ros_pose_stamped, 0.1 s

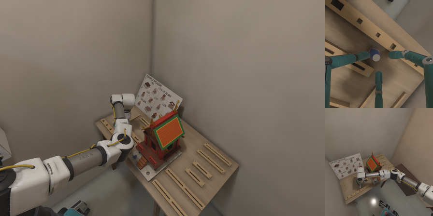R 651 -55 84, -8 23 -97, 26 94 21, 44, tips 0 -28 200, 25 14 200, -25 14 200. Base. Camera 69 -596 1037, 67 27 -69, 44 -90 7
pose: {position: {x: 0.6510, y: -0.0554, z: 0.0839}, orientation: {x: -0.126, y: -0.984, z: -0.111, w: 0.052}}
gripper: {position: 0.0437}
thumb: {thumb_x: 0.0000, thumb_y: -0.0281, thumb_z: 0.1996}
index: {index_x: 0.0246, index_y: 0.0138, index_z: 0.1996}
middle: {middle_x: -0.0247, middle_y: 0.0142, middle_z: 0.1996}
base: {forward: 0.0000, left: 0.0000, turn_left: 0.000}

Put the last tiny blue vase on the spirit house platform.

pose: {position: {x: 0.6519, y: -0.0558, z: 0.0798}, orientation: {x: -0.129, y: -0.984, z: -0.110, w: 0.050}}
gripper: {position: 0.0433}
index: {index_x: 0.0247, index_y: 0.0138, index_z: 0.1996}
middle: {middle_x: -0.0241, middle_y: 0.0140, middle_z: 0.1995}
base: {forward: 0.0000, left: -0.0001, turn_left: 0.000}
